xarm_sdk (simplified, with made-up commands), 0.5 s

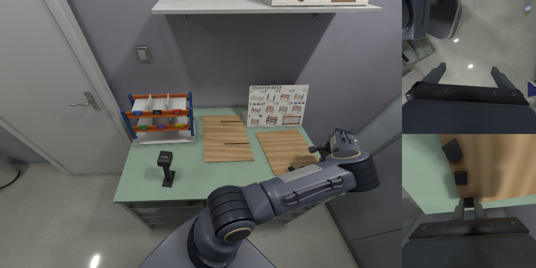R -119 -801 25, -15 -15 -98, 70 -71 0, 21. L 89 440 253, 1 0 -100, -34 94 0, 110. Base. Head -45 48. Camera 25 -57 743, 47 -47 -75, -71 -71 0
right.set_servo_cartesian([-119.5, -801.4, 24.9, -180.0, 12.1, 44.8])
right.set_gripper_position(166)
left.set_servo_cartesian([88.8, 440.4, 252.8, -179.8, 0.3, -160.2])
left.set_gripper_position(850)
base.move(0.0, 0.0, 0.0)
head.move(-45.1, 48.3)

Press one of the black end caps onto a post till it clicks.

right.set_servo_cartesian([-102.1, -790.5, 76.0, -183.0, 14.3, 45.5])
right.set_gripper_position(1)
left.set_servo_cartesian([88.9, 440.2, 252.8, -179.8, 0.2, -160.2])
head.move(-44.9, 48.3)
